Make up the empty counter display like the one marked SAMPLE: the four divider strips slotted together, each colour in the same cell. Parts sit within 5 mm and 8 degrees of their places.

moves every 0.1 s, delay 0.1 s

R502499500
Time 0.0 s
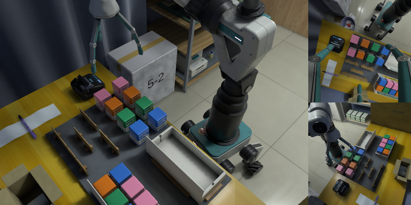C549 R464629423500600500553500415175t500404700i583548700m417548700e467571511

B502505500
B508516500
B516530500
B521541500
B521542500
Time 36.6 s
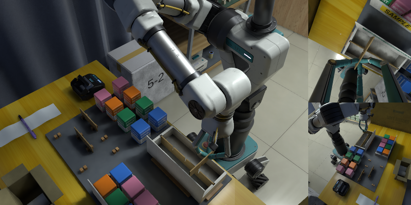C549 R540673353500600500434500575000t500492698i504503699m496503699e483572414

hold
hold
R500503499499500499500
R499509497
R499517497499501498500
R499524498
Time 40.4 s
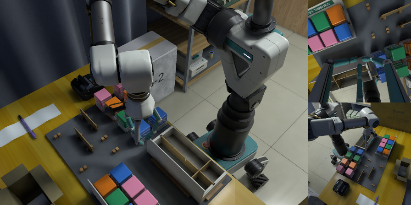C549 R488667364501600499519501598015t500486699i512507699m488507699e467570447

R443505513501526501500
R443505514500526501500
R443505513500526501500
R443506513500526501500e489517516
R443506513501525501500e488520515
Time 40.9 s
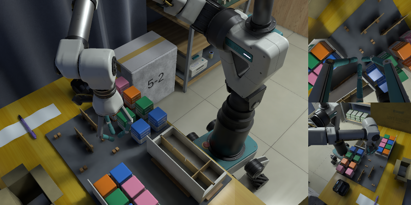C549 R465670369501600499552500586015t500486699i512507699m488507699e464574456

R445508513501524501500
R447509513501521501500
R456511511500515501500e490521506
R467511508500509501500e489523506
R480508505e491520504
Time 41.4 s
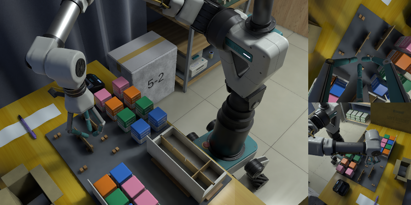C549 R445673374500600500573500568015t500486699i512507699m488507699e460580460

hold
hold
hold
R502499500500500500500
hold
R502500500
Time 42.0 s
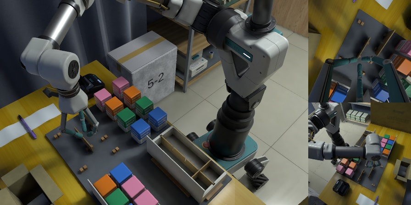C549 R441675375500600500575500566015t500486699i512507699m488507699e458585461

R501507499
R501517499
R501528499
R501533500
R502531500
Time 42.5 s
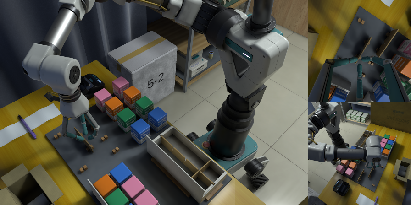C549 R441681375500600500575500566015t500486699i512507699m488507699e458587461

R502525500
R502516500
hold
R501503500
hold
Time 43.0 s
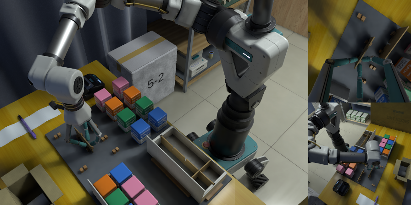C549 R441689375500600500575500566015t500486699i512507699m488507699e456591460

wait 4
R501498500
hold
hold
Rt500504500i496498500m504497500
hold
Rt500504500m504498500
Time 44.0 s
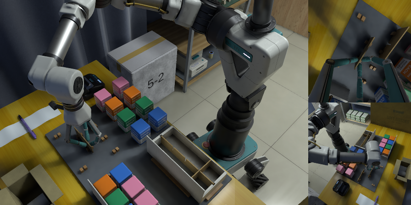C549 R441689375500600500575500566011t500488699i510506699m490506699e456591460

Rt500504500i496498500m504498500
Rt500504500m504498500
Rt500499500i496498500m504497500
Ri496497500m500499500
Ri495497500
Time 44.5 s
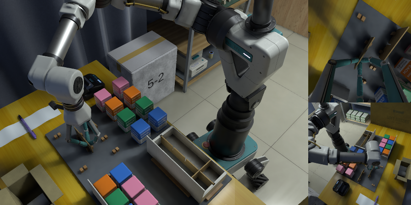C549 R441689375500600500575500566004t500490700i506504700m494504700e456591460

Rt500508498i493496497m508495496
Rt500514495i486492492m517490492
Rt500519493i481489489m523487489
hold
R501493500t500516494m521488490
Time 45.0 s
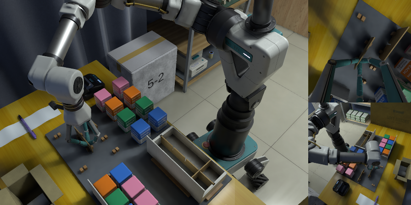C549 R441689375500600500575500566000t500492699i504503699m496503699e456591460

R501484500
R504470499500499500500
R509456499500497500500e506481503
R519448497500492500500
R531447496500485500500
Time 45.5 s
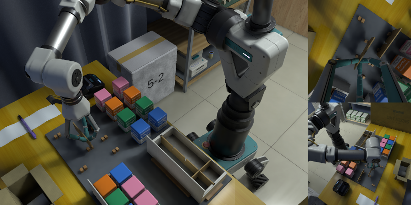C549 R442681375500600500574500567000t500492699i504503699m496503699e457589461

R543453495500480500500
R552461494501476500500
R557469493501474500500
R560475492501473500500
R562479492500473500500e507487491
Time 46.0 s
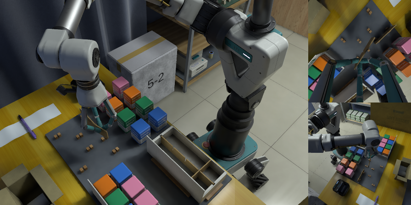C549 R458665373500600500552500585000t500492699i504503699m496503699e461580461

R563480492500473500500e508486489
R563481493500474499500e509485488
R563482493500474499500e508488486
R563482493500474499500
R563482493500473500500
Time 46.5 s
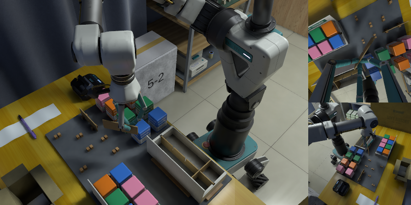C549 R482657370500600500520500598000t500492699i504503699m496503699e464573457

R563481493500473500500
R563481492501473500500
R563482492501474500500
R564484492501474499500e513490472
R563491492500473499500e514492470
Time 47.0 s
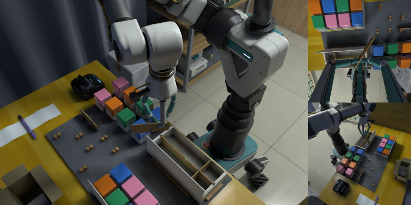C549 R506651367499600500484499599000t500492699i504503699m496503699e469569447

R563501493500473499500
R557516494500473499500
R547532495500474500500
R534545496500475500500
R521552498500477499500
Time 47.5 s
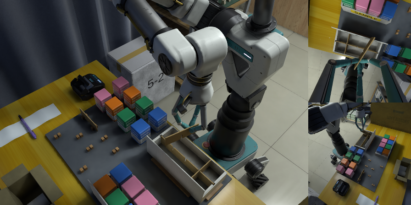C549 R527655364499600501451499587000t500492699i504503699m496503699e474567434

R512552499500482499500e493526480
R506545500500488499500e494523485
R503532500e496515491
R502518500499497500500e496511496
hold
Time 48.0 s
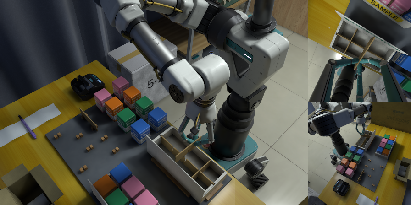C549 R531672363500600501435499576000t500492699i504503699m496503699e472576425

hold
hold
hold
R500503498
R498508497501499499500
R497517497
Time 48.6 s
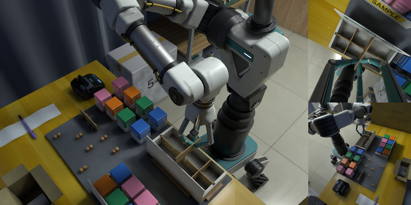C549 R531674363500600500434500575000t500492699i504503699m496503699e472577425

R498524498
R500530499500499499500
R501531499
R501527500
R501521500
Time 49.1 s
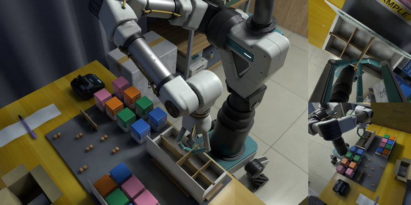C549 R530684363502600501433501574000t500492699i504503699m496503699e470583423

R501513500
hold
hold
hold
R501500500
hold
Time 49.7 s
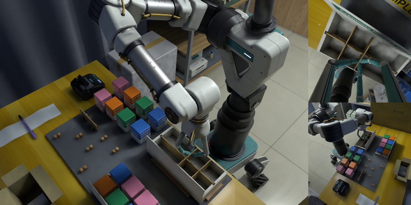C549 R530688363502600501433501574000t500492699i504503699m496503699e469586421

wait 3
R501500500
hold
hold
Rt500508497i491494495m511494495
R501498500t500499500i500500501m500500501
R501497500i501500500m499500500
R501494500t500499500i501501500m499501500
R502489499t500499500i501501499m498501499
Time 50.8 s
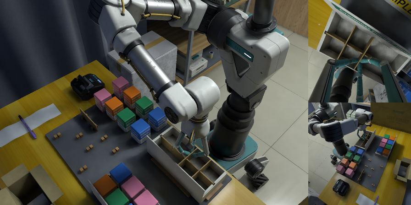C549 R530688363502600501433501574003t500490699i505504700m494504700e469586421

R501482500500501500500t500498500i502501500
R498468501500504500500t500496500i503501500m497501500e500484513
R492457503500508500500t500497500i504502500m496502500
R483452507500515501500t500499500i504502500m496502500
R475455510500520501500i503501500
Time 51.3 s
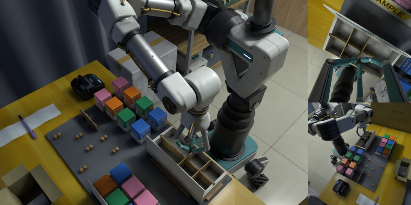C549 R528679363502600500436501577011t500486699i509506699m490506699e470582424

R466464514501524501500
R459474517501525500500i501500500e489488546
R453484519501526500500t500499500
R451491520500526500500
R450496520500526501500
